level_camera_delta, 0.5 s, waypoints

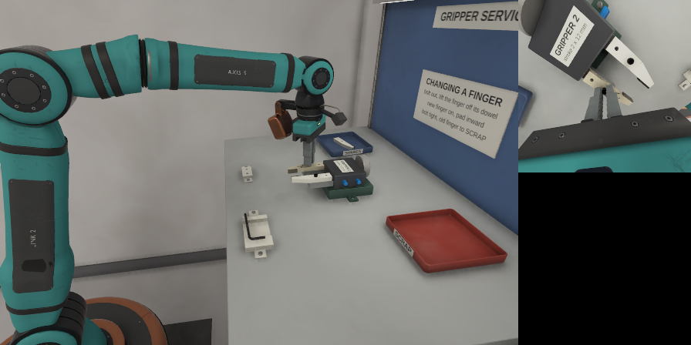R 117 352 710, 0 100 0, -52 0 -85, 9. Base. Camera 1291, -3 47 88, 100 6 0

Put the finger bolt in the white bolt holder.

R500496500499430501491 B500500500
